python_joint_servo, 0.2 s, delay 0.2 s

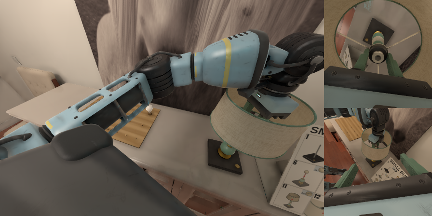R joints 99 59 -18 107 -63 95 -26, 406 -276 467, 36 75 -56, 93 -22 31, 110. L joints 118 1 -79 69 -86 103 -167, 508 -40 235, 0 0 -100, 83 56 0, 44. Torso joints 459. Base. Head 35 41. Camera 149 49 505, 62 44 -65, 58 -82 0
right.servo_j([1.725, 1.032, -0.320, 1.865, -1.104, 1.652, -0.462])
right.gripper.move(0.110)
left.servo_j([2.064, 0.021, -1.382, 1.210, -1.502, 1.798, -2.907])
left.gripper.move(0.044)
torso.move(0.459)
base.move(0.000, 0.000, 0.000)
head.move(0.618, 0.711)

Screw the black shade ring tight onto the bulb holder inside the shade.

right.servo_j([1.726, 1.032, -0.321, 1.865, -1.104, 1.652, -0.462])
left.servo_j([2.065, 0.023, -1.384, 1.213, -1.501, 1.793, -2.785])
left.gripper.move(0.059)
